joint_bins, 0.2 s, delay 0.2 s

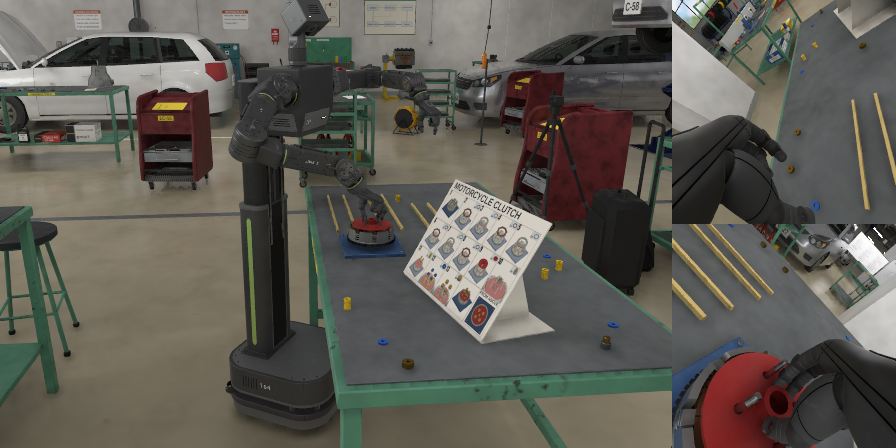R joints 29 70 -57 115 59 -38 6, 437 -245 940, 0 1 -100, 78 63 1, 23, tips 12 22 104, 20 57 106, 5 56 105, -8 36 47, -18 36 42. L joints 105 86 -105 125 80 -54 18, 452 300 1138, 0 0 -100, -91 42 0, 34, tips 13 -8 105, 13 -71 105, 5 -37 62, -8 -34 56, -18 -33 50. Torso joints 851. Base. Camera 1082 -1905 1504, -40 86 -31, 91 42 0

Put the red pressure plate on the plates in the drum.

128 129 128 129 128 128 129 79 128 122 129 128 131 128 128 130 128 128 128 128 128 128 128 128 128 128 128 128 128 128 106 128 128 128 128 128 128 128 128 128 128 128 128 128 128 128 128 128 128 128
